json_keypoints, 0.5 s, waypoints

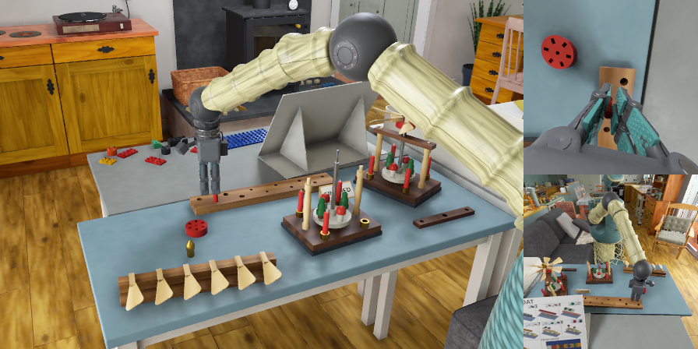R 961 -288 68, 0 -1 -100, 74 -68 1, 11. Base. Camera 126 570 705, 55 -71 -45, -79 -62 1
{"arm": {"points": [961.4, -287.1, 188.3, 949.9, -277.3, 68.2, 973.1, -298.6, 68.4]}, "base": [0.0, 0.0, 0.000]}

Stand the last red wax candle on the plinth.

{"arm": {"points": [940.8, -294.8, 316.3, 933.7, -288.7, 196.2, 948.4, -302.2, 196.3]}}
